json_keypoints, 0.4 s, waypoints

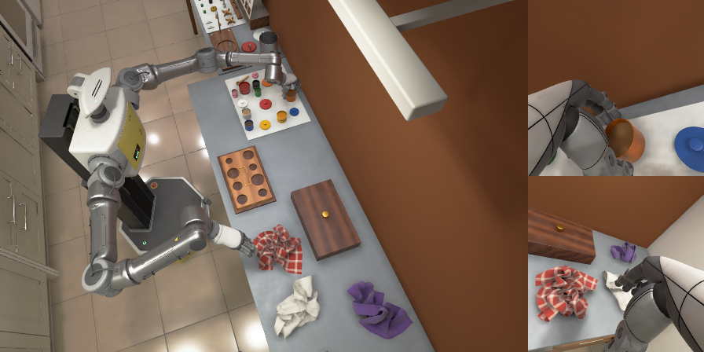R 576 -457 1116, 0 0 -100, 97 -26 0, 104, tips 9 -10 133, 25 112 135, 7 113 135, -11 113 131. L 806 410 896, 0 0 -100, -75 -67 0, 63, tips 12 -11 134, 26 -91 135, 7 -90 135, -11 -43 72. Base. Camera 723 -833 2366, -3 46 -89, 100 1 -3
{"right": {"points": [576.6, -457.1, 1236.3, 516.7, -441.2, 1116.3, 636.2, -473.3, 1116.2], "thumb": [8.8, -10.0, 133.1], "index": [24.9, 112.2, 134.9], "middle": [6.5, 112.7, 135.3], "ring": [-11.4, 113.1, 131.3]}, "left": {"points": [806.4, 410.1, 1016.4, 775.2, 382.6, 896.4, 837.4, 438.1, 896.4], "thumb": [12.1, -10.9, 133.9], "index": [25.6, -90.5, 135.5], "middle": [6.7, -90.4, 135.3], "ring": [-11.0, -43.1, 71.7]}, "base": [0.0, 0.0, 0.000]}

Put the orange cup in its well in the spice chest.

{"right": {"points": [576.6, -457.2, 1236.2, 516.8, -441.3, 1116.3, 636.2, -473.4, 1116.1]}, "left": {"points": [806.8, 410.0, 1015.1, 776.7, 383.0, 895.1, 836.8, 437.6, 895.1], "thumb": [12.1, -12.9, 133.9], "index": [25.6, -88.5, 135.5], "middle": [6.7, -88.4, 135.3], "ring": [-11.0, -43.1, 71.1]}, "base": [0.0, 0.0, 0.001]}
